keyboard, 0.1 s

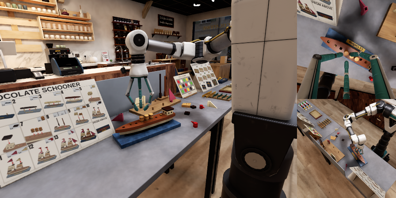R -43 244 651, 1 100 1, 84 -1 55, 27, tips 0 -20 199, 17 10 199, -17 10 199. Base. Camera 386, -1 30 95, 100 3 0

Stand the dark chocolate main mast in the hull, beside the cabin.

-
